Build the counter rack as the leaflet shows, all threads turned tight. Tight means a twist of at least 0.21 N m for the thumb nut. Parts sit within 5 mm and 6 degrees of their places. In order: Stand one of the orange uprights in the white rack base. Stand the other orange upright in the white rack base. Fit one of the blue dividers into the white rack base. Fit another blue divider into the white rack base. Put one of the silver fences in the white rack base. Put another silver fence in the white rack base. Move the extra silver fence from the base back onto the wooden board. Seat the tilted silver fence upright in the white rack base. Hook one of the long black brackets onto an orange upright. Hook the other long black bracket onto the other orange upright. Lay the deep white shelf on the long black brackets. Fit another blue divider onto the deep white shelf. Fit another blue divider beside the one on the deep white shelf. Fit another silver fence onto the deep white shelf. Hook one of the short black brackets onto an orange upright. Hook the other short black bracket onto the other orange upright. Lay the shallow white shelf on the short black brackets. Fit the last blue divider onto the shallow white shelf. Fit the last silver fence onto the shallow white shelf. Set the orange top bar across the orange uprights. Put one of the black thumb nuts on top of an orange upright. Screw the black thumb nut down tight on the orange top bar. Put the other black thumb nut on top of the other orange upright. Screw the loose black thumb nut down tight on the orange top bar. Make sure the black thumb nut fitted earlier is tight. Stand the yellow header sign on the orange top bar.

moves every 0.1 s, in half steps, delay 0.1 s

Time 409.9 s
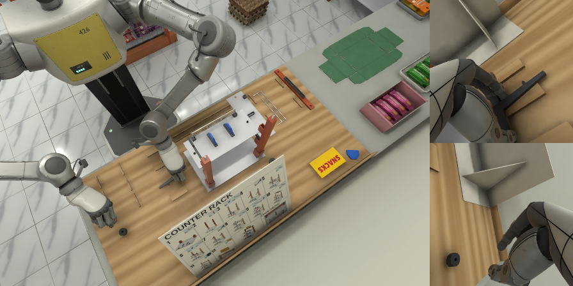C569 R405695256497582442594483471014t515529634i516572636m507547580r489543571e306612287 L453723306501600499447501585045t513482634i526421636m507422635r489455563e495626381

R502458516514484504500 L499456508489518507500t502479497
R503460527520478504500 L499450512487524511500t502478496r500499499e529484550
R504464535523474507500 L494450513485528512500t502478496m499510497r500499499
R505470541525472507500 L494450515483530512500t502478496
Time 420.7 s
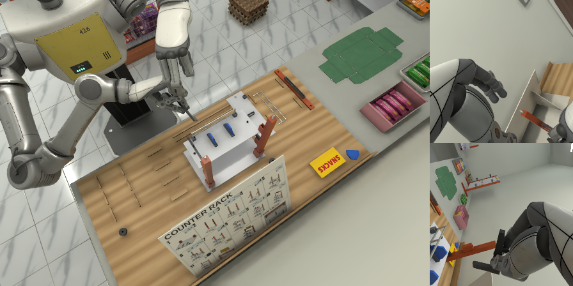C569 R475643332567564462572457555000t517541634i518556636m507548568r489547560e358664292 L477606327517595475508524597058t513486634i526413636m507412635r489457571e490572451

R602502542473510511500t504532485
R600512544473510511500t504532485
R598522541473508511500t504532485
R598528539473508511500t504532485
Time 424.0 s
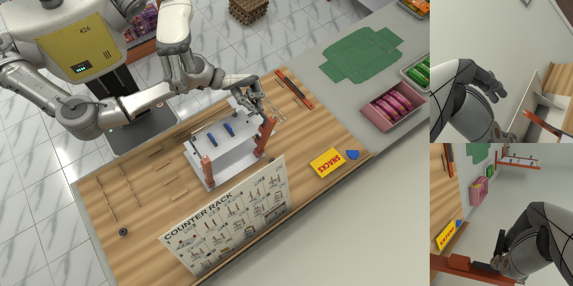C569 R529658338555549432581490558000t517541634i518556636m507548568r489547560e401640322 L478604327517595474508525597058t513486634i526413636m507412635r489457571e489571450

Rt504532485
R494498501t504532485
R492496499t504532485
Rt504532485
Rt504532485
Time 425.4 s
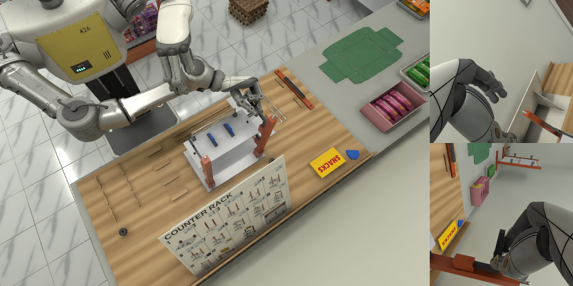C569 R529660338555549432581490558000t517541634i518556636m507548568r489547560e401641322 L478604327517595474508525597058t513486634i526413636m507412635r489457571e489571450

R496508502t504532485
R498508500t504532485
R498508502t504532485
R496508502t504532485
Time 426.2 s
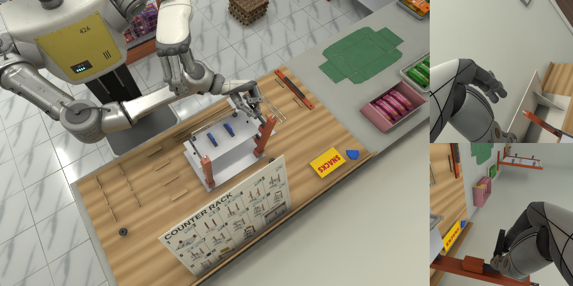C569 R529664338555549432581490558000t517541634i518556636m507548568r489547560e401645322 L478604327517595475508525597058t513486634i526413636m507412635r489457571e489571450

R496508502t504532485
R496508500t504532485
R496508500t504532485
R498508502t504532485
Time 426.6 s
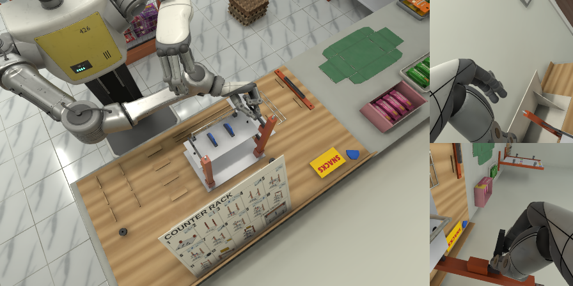C569 R529666338555549432581490558000t517541634i518556636m507548568r489547560e401646322 L478604327517595474508525597058t513486634i526413636m507412635r489457571e489571450

R498504502t504532485
Rt504532485
Rt504532485
Rt504532485
Rt504529487i506469484
Rt502514495i503485494
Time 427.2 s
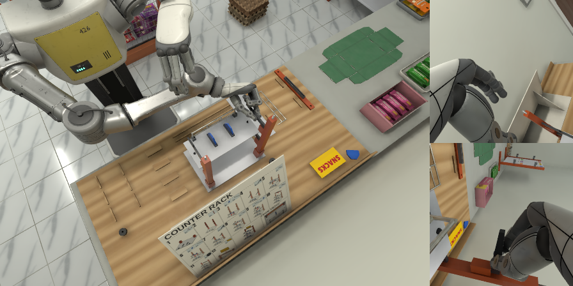C569 R529668338555549432581490558000t517541634i518556636m507548568r489547560e401648322 L478604327517595474508525597058t513486634i526413636m507412635r489457571e489571450

Rt500499500i499500500
Ri499500500
Rt500499500i499500500
Ri500500499
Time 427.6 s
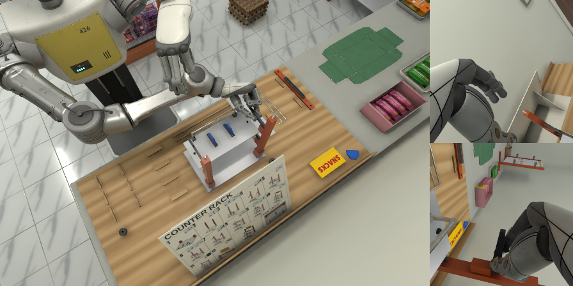C569 R529668338555549432581490558000t517539634i517559636m507548568r489547560e401648322 L478604327517595474508525597058t513486634i526413636m507412635r489457571e489571450

Rt500499499i500501499
Rt499495500i499509500m500500502r500499502
R496498500t499492499i498516499m500499506r500498505
Rt498489500i498517497m500500506r500497507
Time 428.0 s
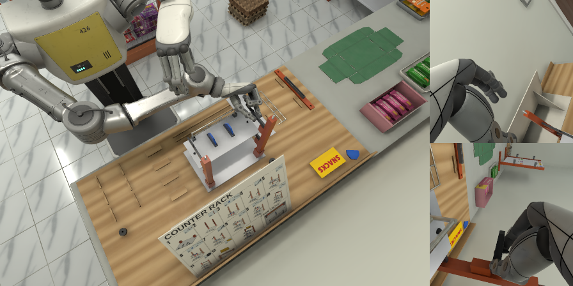C569 R529668338555549432581490558003t516536634i517561637m507548569r489546562e401648322 L478604327517595475508525597058t513486634i526413636m507412635r489457571e489571450

Rt499494500i499509499m500499508r500498507
Ri500502500r500499505
Rt500502500i500498501m500499504r500500503
Rm499500502r500500502
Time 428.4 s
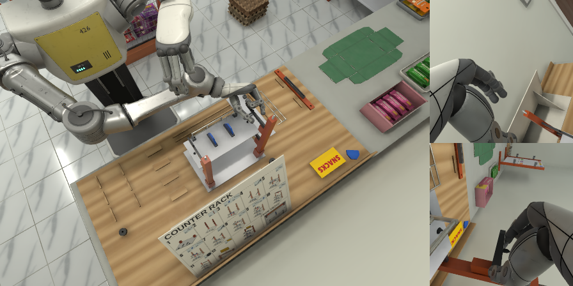C569 R529668338555549432581490558016t515528634i516574635m507547578r489543570e401648322 L478604327517595475508525597058t513486634i526413636m507412635r489457571e489571450

Rm499500502
Ri500499500
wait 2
R483478510500502500500e497478494
R466460514500502502500e490462483
R441452501501502508500e476458465
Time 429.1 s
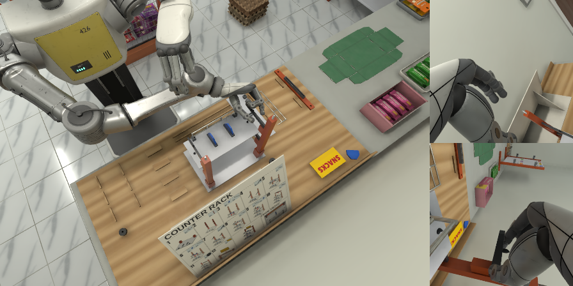C569 R528667338555549432581490558014t515530634i516572635m506546580r489543571e400646321 L478605327517595475508525597058t513486634i526413636m507412635r489457571e489572450

R422452481505504513500e460454449
R410460464504504517500e450450444
R408464457504504517500e442448443
R409468453504506517500
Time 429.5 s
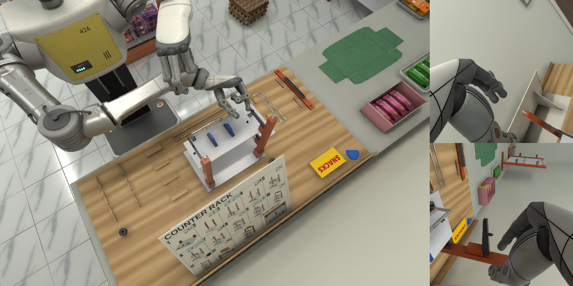C569 R513658335549554432583496556014t515530634i516572635m506546580r489543571e392636311 L478604327517595474508525597058t513486634i526413636m507412635r489457571e489572450

R407470451506506519500
R407470451506506519500
R407470449504506517500
R405474449504506517500
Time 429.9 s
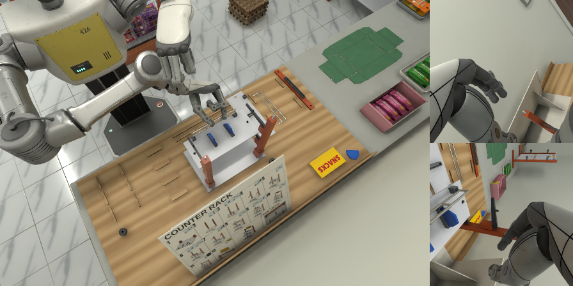C569 R494652325541561432584503554014t515530634i516572635m506546580r489543571e378627300 L478604327517595474508525597058t513486634i526413636m507412635r489457571e489572450

R405474449506506519500
R407472449506506519500e425454471
R407472447504506519500e422456475
R407472449504506517500e424462479
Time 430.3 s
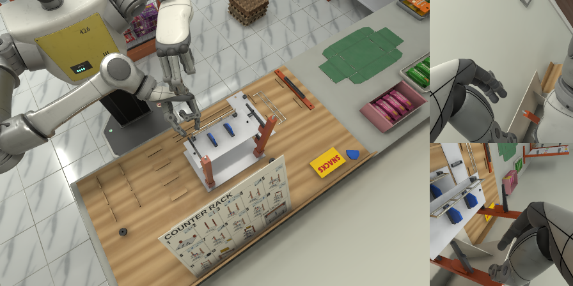C569 R474647315531567433585512551014t515530634i516572635m506546580r489543571e362618293 L478604326517595474508525597058t513486634i526413636m507412635r489457571e489572450

R407474447506506517500e421466483
R407474447506506519500
R407474449504504519500
R407472449504506517500
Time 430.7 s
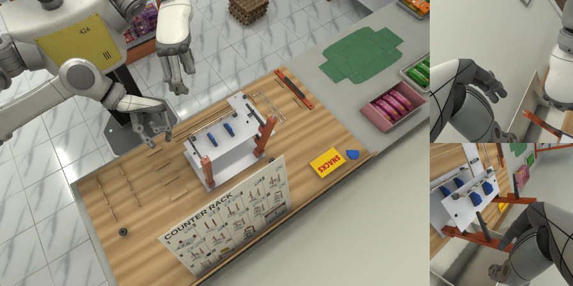C569 R455642304520572434585520548014t515530634i516572635m506546580r489543571e345611289 L478605327517595474508525597058t513486634i526413636m507412635r489457571e489572451

R407472449506506517500
R407472447506506519500
R407474447504506519500
R407474447504506517500
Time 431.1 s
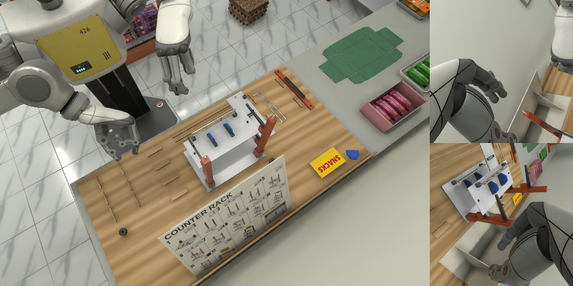C569 R435637293509576436584529546014t515530634i516572635m506546580r489543571e329606288 L478604327517595474508525597058t513486634i526413636m507412635r489457571e489572451

R409474449506504517500e437484507
R413476452506504517500e443484510
R418478456504506515500e451488508
R430480462503506512500e459492507
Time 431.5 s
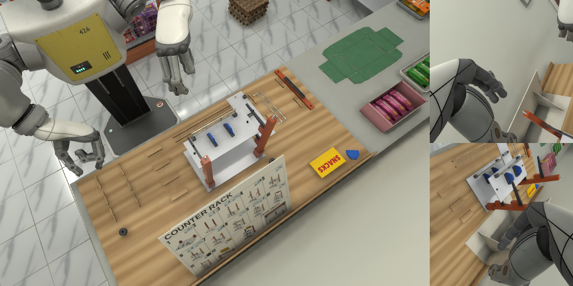C569 R416632283499579438581537545014t515530634i516572635m506546580r489543571e314603289 L478604326517595474508525597058t513486634i526413636m507412635r489457571e489572451

R443484469501504510500
R456490479
R469492486
R483494494
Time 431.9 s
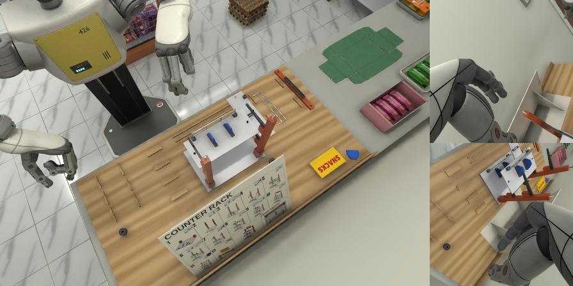C569 R403629276492579439580541544014t515530634i516572635m506546580r489543571e306602291 L478604326517595475508524597058t513486634i526413636m507412635r489457571e489572450

hold
hold
hold
hold
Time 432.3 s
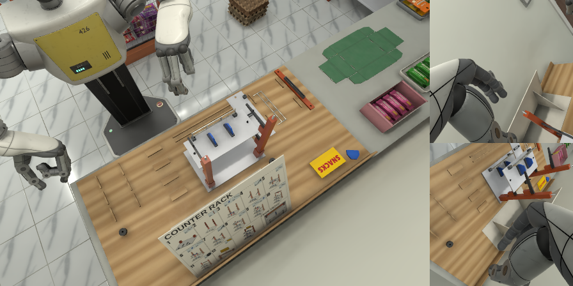C569 R401629275492579439580542543014t515530634i516572635m506546580r489543571e304602291 L478604326517595475508524597058t513486634i526413636m507412635r489457571e489572450

hold
R500500502
R502500502
hold
hold
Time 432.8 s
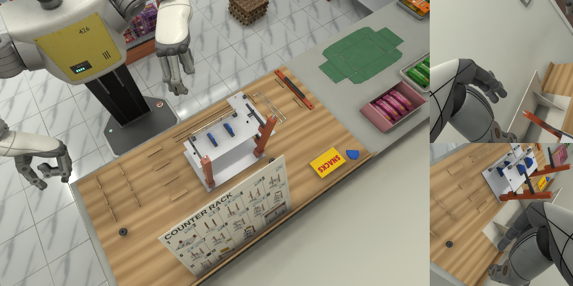C569 R402629275492579439580542543014t515530634i516572635m506546580r489543571e304602291 L477604326517595475508524597058t513486634i526413636m507412635r489457571e489572450

hold
R498494504 L498494504
R498482504e504486500 L498484504e498484496
R498466502e504468500 L498468502e498466496
R498454502e504458498 L498452502e499456494
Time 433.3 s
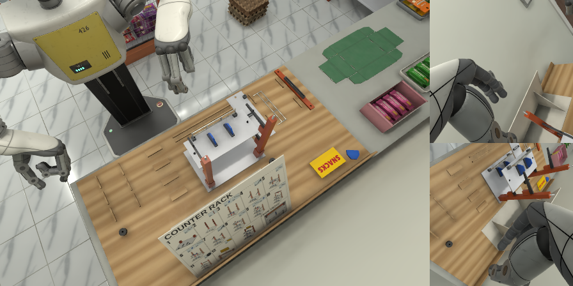C569 R402626275492579439580542543014t515530634i516572635m506546580r489543571e305601291 L478602326517595475508525597058t513486634i526413636m507412635r489457571e489571451

R498446502e506456499 L500444502e499454494
R500446502e506456499 L500446502e499456494
R500454502e504458498 L498454502e501458494
R498458502e504460498 L498458502e500458496
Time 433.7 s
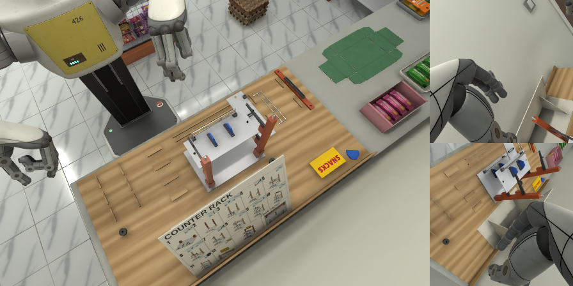C569 R402615275492579439580542543014t515530634i516572635m506546580r489543571e305591292 L478591326517595475508525597058t513486634i526413636m507412635r489457571e489561450

R498458502e504460498 L498458502e500458496
R498458504e504460498 L498458502e500458496
R498460504e504460498 L498460504e500458496
R500466502e502464496 L500466504e502460496
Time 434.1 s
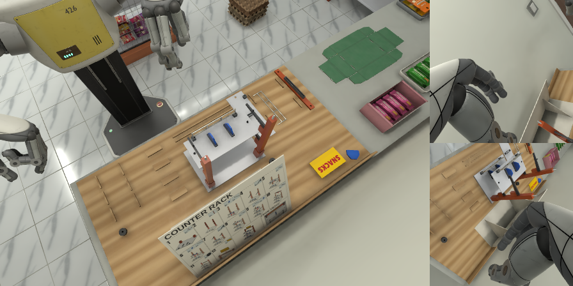C569 R402607275492579439580542543014t515530634i516572635m506546580r489543571e305582292 L477583326517595475508524597058t513486634i526413636m507412635r489457571e489552450

R500480502e502476496 L500478502e502470496
hold
L498500502
hold
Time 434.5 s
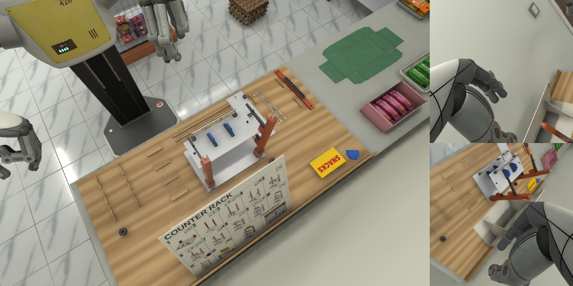C569 R402604275492579439580542543014t515530634i516572635m506546580r489543571e305576291 L478579326517595474508525597058t513486634i526413636m507412635r489457571e489546451

hold
hold
B501503500
B504512500
B508524500
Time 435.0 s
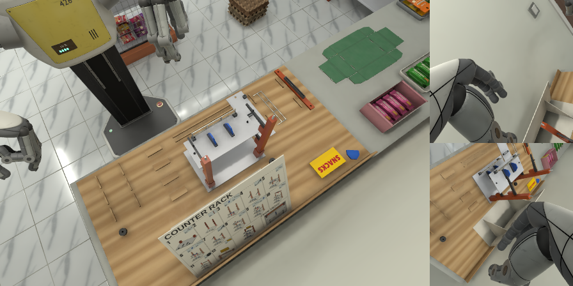C569 R402604275492579439580542543014t515530634i516572635m506546580r489543571e305577291 L477579327517595475508524597058t513486634i526413636m507412635r489457571e489547451

B512536500
B516545500
B519553500
B520559500
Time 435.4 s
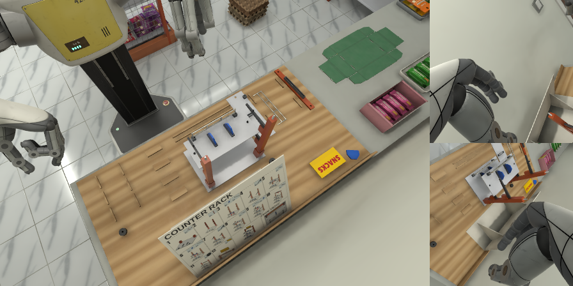C569 R416604278492579439580542544014t515530634i516572635m506546580r489543571e320577295 L491579330517595475508524597058t513486634i526413636m507412635r489457571e504547454

B521562499
B521562499
B520559500
B519555500
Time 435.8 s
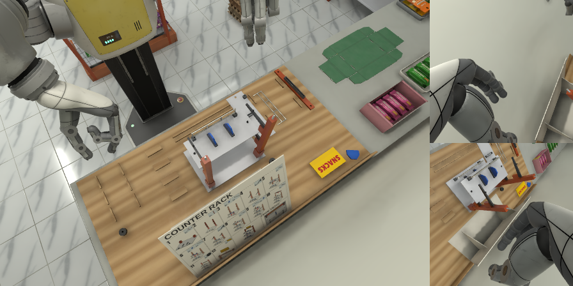C569 R443604285491579439580542543014t515530634i516572635m506546580r489543571e345577301 L518579336517595474508525597058t513486634i526413636m507412635r489457571e530546460

B517548500
B514540500
B509529500
B505517500
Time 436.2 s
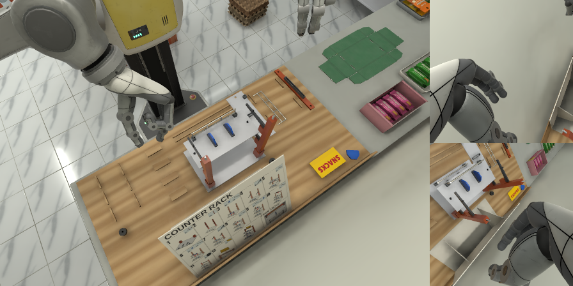C569 R465604290491579439580542543014t515530634i516572635m506546580r489543571e367577307 L541580342516595474508525597058t513486634i526413636m507412635r489457571e551546466

hold
hold
hold
hold
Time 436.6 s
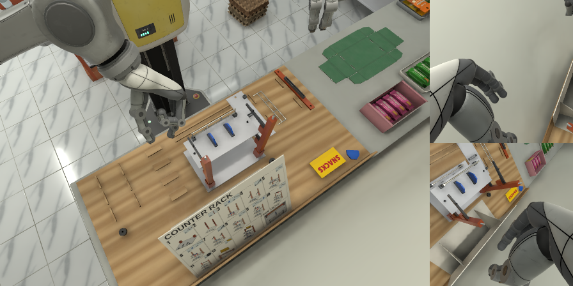C569 R468603292491579439580542543014t515530634i516572635m506546580r489543571e370577308 L544579343517595474508525597058t513486634i526413636m507412635r489457571e556546467

R506498503
hold
hold
hold
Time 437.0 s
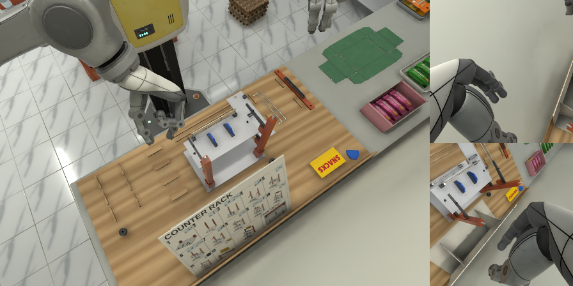C569 R468604291491579439580542543014t515530634i516572635m506546580r489543571e371577308 L544579343517595475508524597058t513486634i526413636m507412635r489457571e556547467

hold
hold
hold
Rt499497501i500504501m500500503r500500501
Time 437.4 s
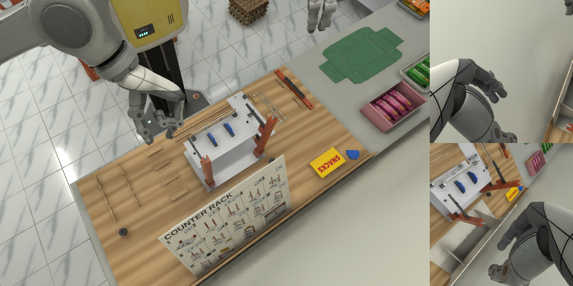C569 R468603291492579439580542543014t515530634i516572635m506546580r489543571e371577308 L544579343517595474508525597058t513486634i526413636m507412635r489457571e556546467

Rt498487503i501515503m499503518r500498510
Rt496474502i504528502m499522543r499505534
Rt495469499i504531498m498546548r498540556
Rt496473496i506524496m501556535r495565548
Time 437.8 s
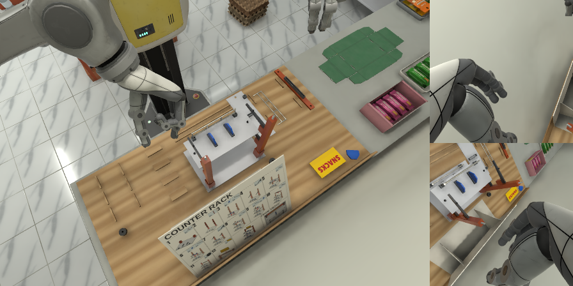C569 R468604291491579439580542543027t514522636i517583638m506547591r490542578e371577308 L544579343517595475508524597058t513486634i526413636m507412635r489457571e556546467

Rt498484497i505513497m501543514
Rm502524502r503530503
Rm501511500r503514498
Rt500503501i501497501m500500499r503503499
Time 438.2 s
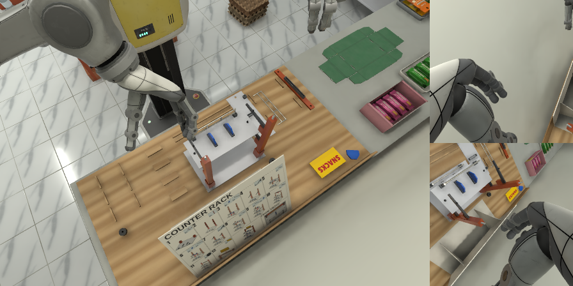C569 R468603291491579439580542543104t509490633i524612635m506608636r486605633e371577308 L544579343517595475508524597058t513486634i526413636m507412635r489457571e556546467

R501478506500502500500t501507501i501493501m500493500r501496499
R505456511500504498500t502510501i500490501m500490500r501490500
R525470531503512494500t502510500i500490500m500489500r500489500
R544506555507522491500t501509500i500490500m500489500r500490500
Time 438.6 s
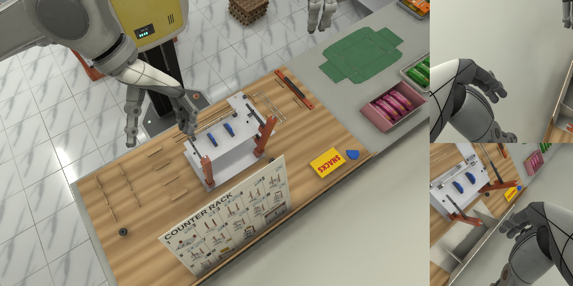C569 R469599292491579440581541542092t510497634i525605636m507604635r489604631e372575308 L544579342517595475508524597058t513486634i526413636m507412635r489457571e556546467

R557538569507528491500t501509500i500491500m500489500r500489500
R558554571507530489500t502510500i500490500m500489500r500489500
R558562571510530487500t502509500i500490500m500489500r500489500e553508492
R554566571510530487500t501509500i500490500m500489500r500489500
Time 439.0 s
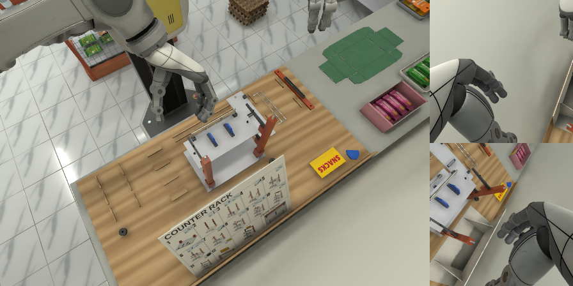C569 R480605305486583446590534528067t512509634i525593636m507591635r489590631e382574307 L544579343517595475508524597058t513486634i526413636m507412635r489457571e556546467

R552566570510532487500t502509500i500490500m500489500r500489500
R555568569510532487500t502509500i500490500m500489500r500489500
R555568567510530487500t502510500i500490500m500495500r500495500
R555568569508530487500t502510500m500495500r500495500
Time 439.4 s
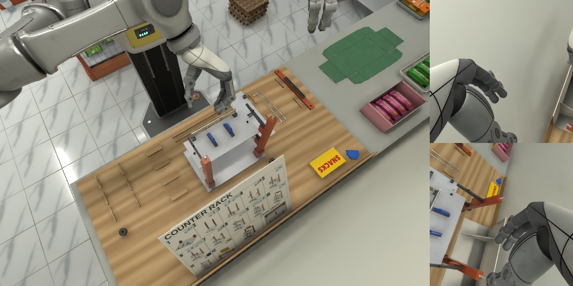C569 R491620320481588455597524508042t513520634i525580636m507577636r489576632e396577306 L544579343517595475508524597058t513486634i526413636m507412635r489457571e556546467

R553566568508532485500t500501499i500497499m500498499
R553566568510532485500t501510498i499492498m500493499
R553568566510530487500t500501500i500497500m500498500
R553568566508530487500t500502501e589538518
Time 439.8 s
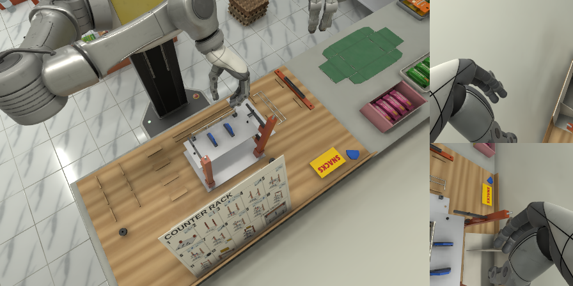C569 R504635334481592466598515486028t515527634i525572635m506571635r489571631e413583306 L544579343517595475508524597058t513486634i526413636m507412635r489457571e556546467

R553566566508530487500t500501500i500499500m499500500
R551566566510532487500t500501500i500501500m500501500
R549570566510532487500t500501500
R547574564508532485500
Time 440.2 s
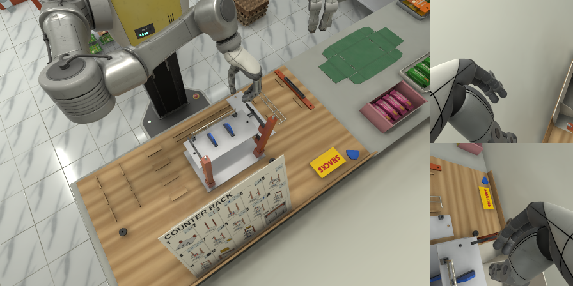C569 R514647347482595474594509468023t515531634i524569635m506570635r489571631e433592311 L544579343517595475508524597058t513486634i526413636m507412635r489457571e556546467

R546578560508530485500
R542582555510530487500e568568540
R537588548510530487500e556570537
R531594542508532487500e550576538
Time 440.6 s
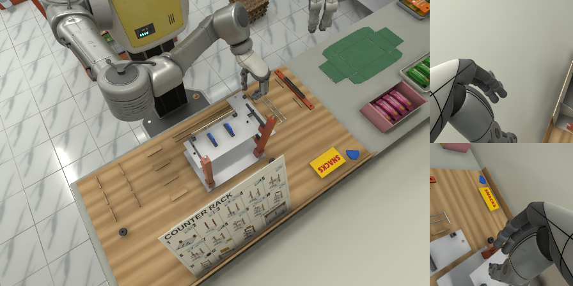C569 R525664360486598484585504447024t515531634i525571635m506571635r489571631e449605319 L544579343517595475508524597058t513486634i526413636m507412635r489457571e556546467

R524600535508532487500e536586534
R517602526508532487500e527590531
R508600515508530487500e513584524
R501600506508528487500e504580519
